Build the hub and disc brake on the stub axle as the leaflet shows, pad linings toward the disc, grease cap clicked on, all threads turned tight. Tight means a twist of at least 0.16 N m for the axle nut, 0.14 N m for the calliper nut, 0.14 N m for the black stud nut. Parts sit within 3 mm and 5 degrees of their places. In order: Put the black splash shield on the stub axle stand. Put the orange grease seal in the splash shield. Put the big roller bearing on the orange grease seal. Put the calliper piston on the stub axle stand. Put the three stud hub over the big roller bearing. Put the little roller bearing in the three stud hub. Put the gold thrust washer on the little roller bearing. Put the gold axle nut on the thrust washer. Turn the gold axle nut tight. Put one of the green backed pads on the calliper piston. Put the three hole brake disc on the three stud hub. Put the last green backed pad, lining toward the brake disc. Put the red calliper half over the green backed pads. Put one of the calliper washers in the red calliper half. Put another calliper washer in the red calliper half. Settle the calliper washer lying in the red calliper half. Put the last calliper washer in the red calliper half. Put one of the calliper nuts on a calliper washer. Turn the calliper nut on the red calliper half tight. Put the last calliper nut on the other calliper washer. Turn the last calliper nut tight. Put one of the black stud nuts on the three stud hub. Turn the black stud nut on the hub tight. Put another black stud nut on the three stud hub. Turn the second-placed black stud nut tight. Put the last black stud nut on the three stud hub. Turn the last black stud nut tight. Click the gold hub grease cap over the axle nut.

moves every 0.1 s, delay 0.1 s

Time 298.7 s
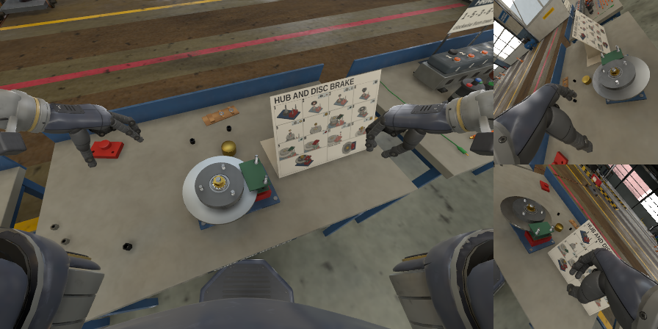C557 R576591320500600500429500570017t515530624i523563626m506563625r490541566l479539560e619589250 L421591319500600500430500429096t514509624i523398625m507398625r490460566l478461560e378587247 E500557

R500500498
hold
B500501505
B501504513
B502507523
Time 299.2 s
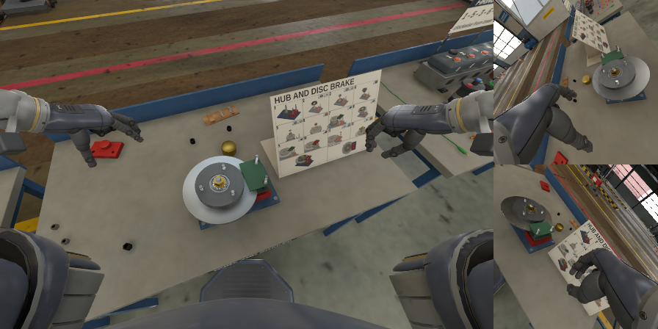C557 R576591320500600500429500570017t515530624i523563626m506563625r490541566l479539560e619589249 L421591319500600500430500429096t514509624i523398625m507398625r490460566l478461560e378587247 E500557

L498500499 B503510532
B504513541
B505515549
B505517556
R499499499 B505519562
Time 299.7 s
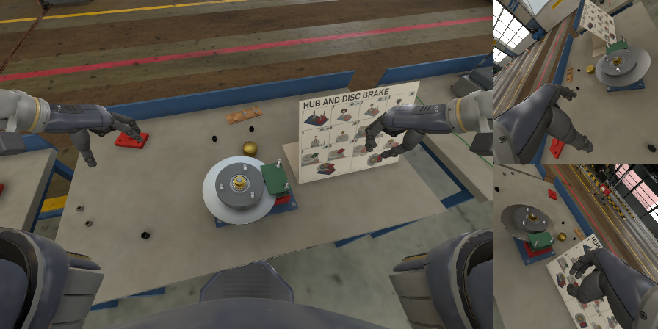C557 R576591320500600500429500570017t515530624i523563626m506563625r490541566l479539560e619589249 L421591319499600500430500429096t514509624i523398625m507398625r490460566l478461560e377587247 E500557

B505521568
B506522573
B506524577
B506525579
B506525581
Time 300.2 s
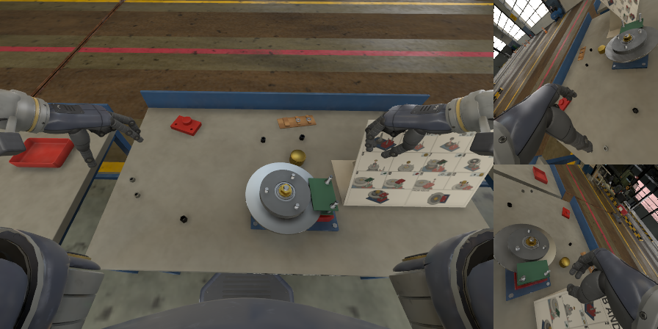C557 R576591320500600500429500570017t515530624i523563626m506563625r490541566l479539560e619589249 L421591319500600500430500429096t514509624i523398625m507398625r490460566l478461560e378587247 E500557

B507524581
B507524581
B506524578
B505524575
B505522571
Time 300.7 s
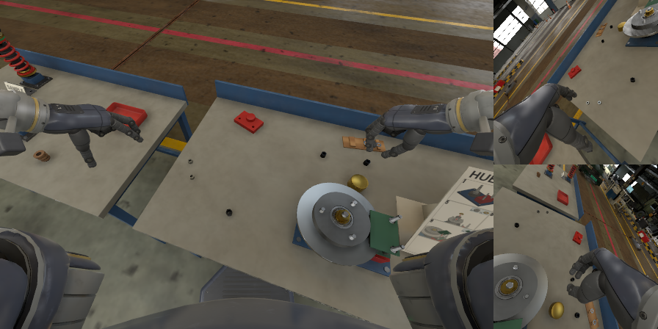C557 R576591320500600500429500570017t515530624i523563626m506563625r490541566l479539560e619589249 L421591319500600500430500429096t514509624i523398625m507398625r490460566l478461560e378587246 E500557

B506520567
B505518560
B505516553
B504514545
B503511537
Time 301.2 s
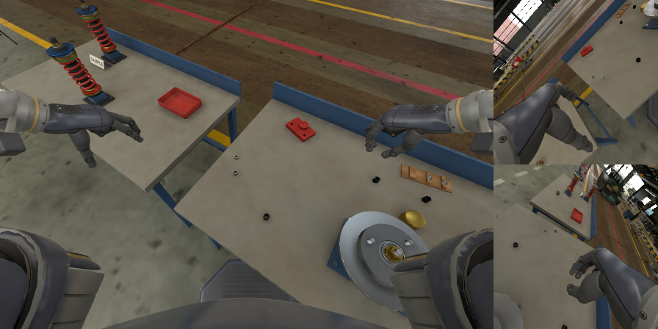C557 R576591320500600500429500570017t515530624i523563626m506563625r490541566l479539560e619589249 L421591319500600500430500429096t514509624i523398625m507398625r490460566l478461560e378587247 E500557

B502509528
B502506520
B501503510
hold
hold
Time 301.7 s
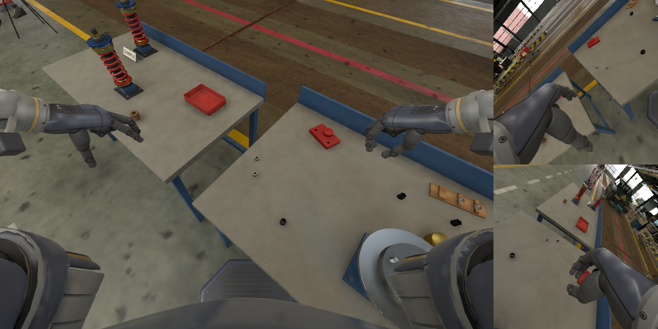C557 R576591320500600500429500570017t515530624i523563626m506563625r490541566l479539560e620589249 L422591319500600500430500429096t514509624i523398625m507398625r490460566l478461560e378587247 E500557

hold
hold
hold
R500503507500504500500t500495500i500505500m500506500
R501508517500509500500t500487500i500513500m500514500
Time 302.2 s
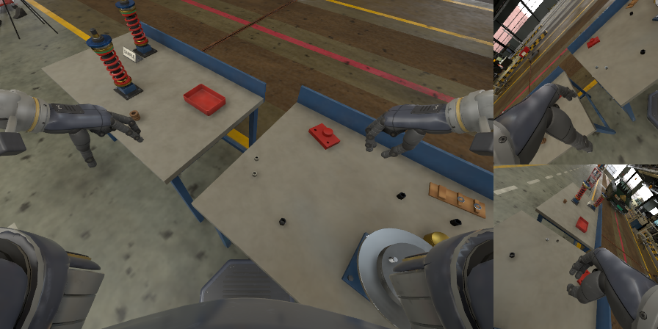C557 R576591320500600500429500570017t515530624i523563626m506563625r490541566l479539560e619589249 L421591319500600500430500429096t514509624i523398625m507398625r490460566l478461560e378587247 E500557

R503513528500517500500t500479500i500521500m500521500
R503517536500524500500t500475500i500525500m500525500
R503518539501529500500t500477500i500522500m500522500
R503518540501531499500e497500518
R503517538501532499500e496498522
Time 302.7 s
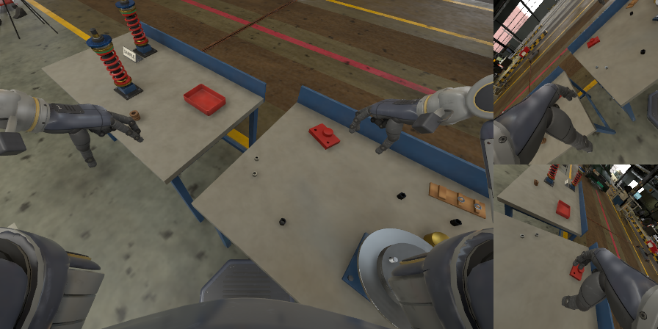C557 R577599336500600499458501591075t515502625i524592626m506592626r490541566l479539560e617591256 L421591319500600500430500429096t514509624i523398625m507398625r490460566l478461560e378587247 E500557

R503517537501533500500e494499526
R503517536501533500500
R503516535501532499500
R503515535501532499500
R503516535501533500500
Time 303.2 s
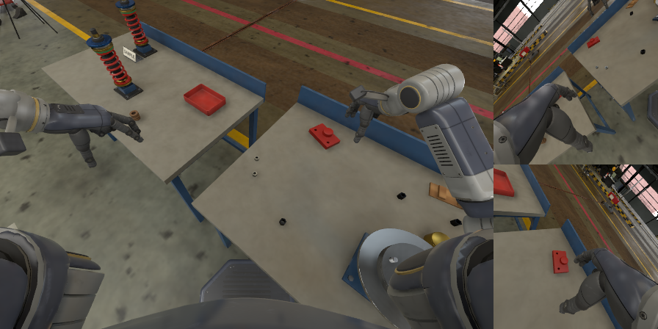C557 R579608356500600499516501599087t515495624i524598626m506598626r490541566l479539560e613590270 L421591319500600500430500429096t514509624i523398625m507398625r490460566l478461560e378587247 E500557

R503517536501533500500e479495540
R503518536500533499500e476492541
R503521536500533499500e471493541
R503525535501531499500
R503528530501526499500
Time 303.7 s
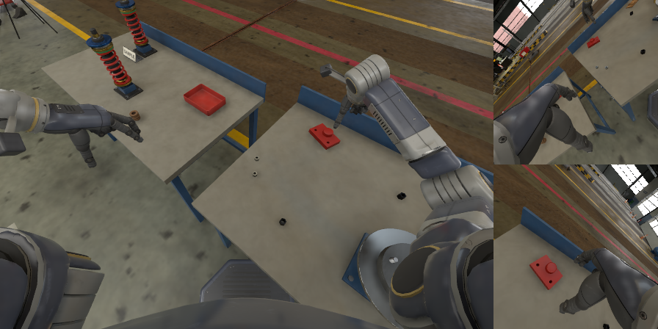C557 R580618376500600499570501572087t515495624i524598626m506598625r490541566l479539560e601588291 L421591319500600500430500429096t514509624i523398625m507398625r490460566l478461560e378587247 E500557

R503530524501519500500
R502532518501510500500
R502533512
R501533508
R501533505e490506502
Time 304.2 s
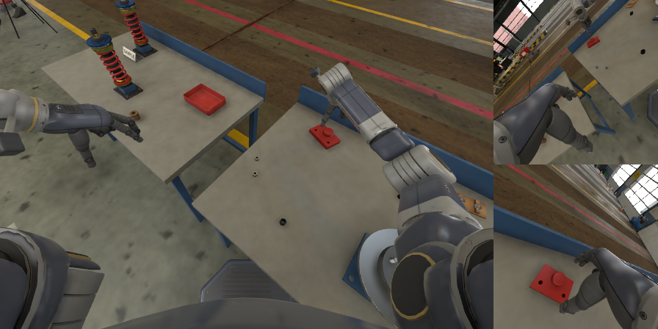C557 R582635389500600500587500549087t515495624i524598626m506598625r490541566l479539560e588589302 L421591319500600500430500429096t514509624i523398625m507398625r490460566l478461560e378587246 E500557

R501529502
R501522500
R500512499
hold
hold
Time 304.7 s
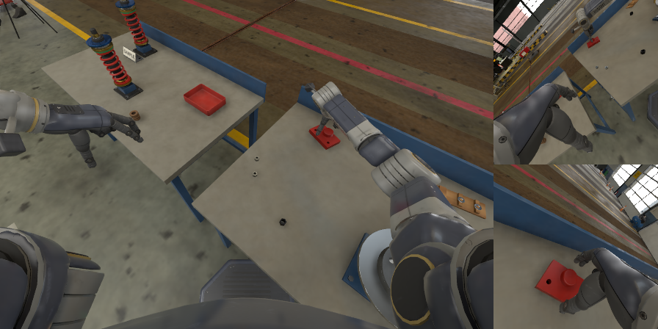C557 R582649390500600500587500549087t515495624i524598626m506598625r490541566l479539560e584593302 L421591319500600500430500429096t514509624i523398625m507398625r490460566l478461560e378587246 E500557

hold
hold
hold
R501498499
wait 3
R501509498
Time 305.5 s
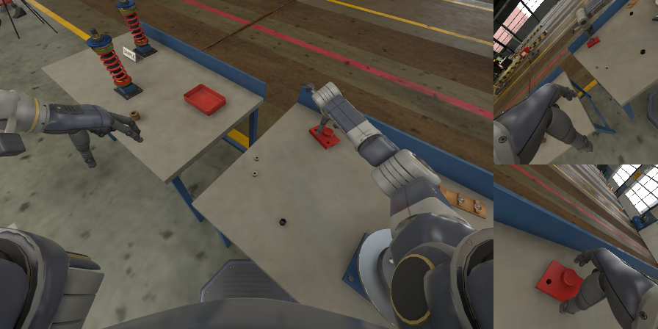C557 R582649390500600500587500549087t515495624i524598626m506598625r490541566l479539560e584593302 L421591319500600500430500429096t514509624i523398625m507398625r490460566l478461560e378587246 E500557

R501517498
R501521498
R501519498
R501512498500501500500
hold
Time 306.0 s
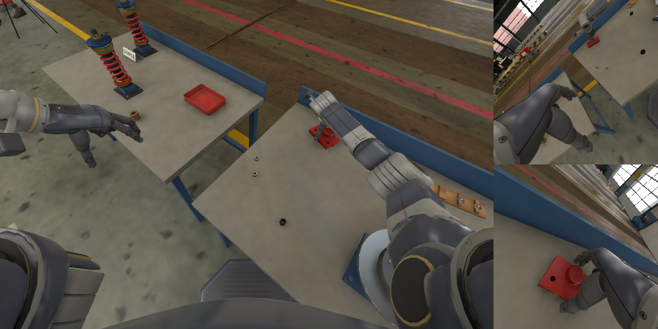C557 R582657390500600500587500549087t515495624i524598626m506598625r490541566l479539560e582595301 L421591319500600500430500429096t514509624i523398625m507398625r490460566l478461560e378587246 E500557

hold
hold
Rt500504500i500498500m500496500
Rt500505500i500497500
Rm500495500
Rt500504500i500497500m500495500
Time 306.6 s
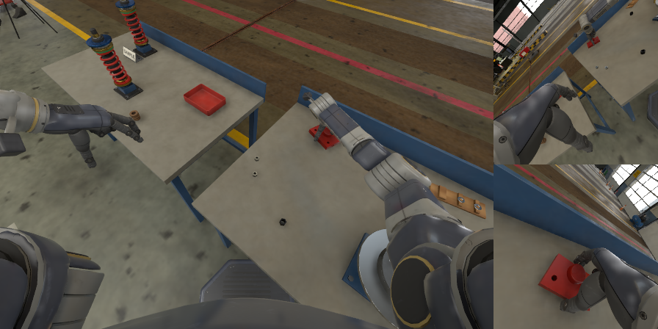C557 R582658390500600500587500549080t515499625i524595626m506595625r490541566l479539560e581595301 L421591319500600500430500429096t514509624i523398625m507398625r490460566l478461560e378587246 E500557

Rt500504500m500495500
Rt500504500i500497500m500495500
Rt500504500m500495500
Rt500499500i500497500m500500499
Rm500501500
Ri500497500
hold
Rt500501500i500502500
Rt500520500i500493500m500491499r500500499l500500499
Rt502539495i499483499m500481497r500500497l501500497
Rt504551488i498475498m500475495
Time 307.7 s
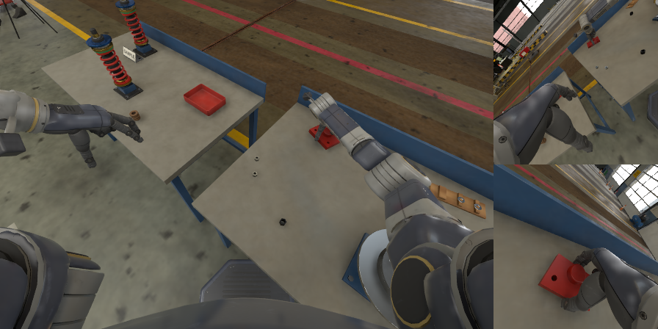C557 R582658390500600500587500549070t515504625i524590626m506590625r490541565l478539559e581595301 L421591319500600500430500429096t514509624i523398625m507398625r490460566l478461560e378587246 E500557

Rr500500497l501501497
Rt504551486i498474497m499473494r500500497l501500497
Rl500500498
Rr500500497l500500498
R500498499
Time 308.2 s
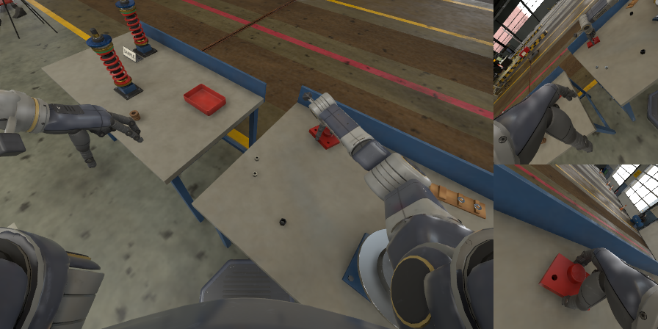C557 R582658390500600500587500549067t516506625i523589626m506589625r490540561l479539555e581595301 L421591319500600500430500429096t514509624i523398625m507398625r490460566l478461560e378587246 E500557

R498491497500499500500r500501497l500501498
R493482494500497500500
R481475486501488500500e518502488
R468471476501480500500t503550486r499501499l500501499e524506480
R457474467500475500500e521509478
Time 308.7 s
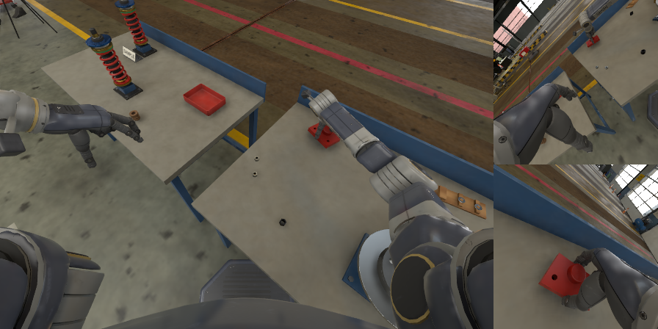C557 R578652387500600500583500556067t516507625i523589626m506589625r490541557l479540552e586596298 L421591318500600500430500429096t514509624i523398625m507398625r490460566l478461560e378587246 E500557

R452479465500473500500e515509480
R452484465499471500500r500501499l500501499e512508482
R454485467499468500500e512505484
R455486469500467500500e512502486
R456485469500467501500e510499490
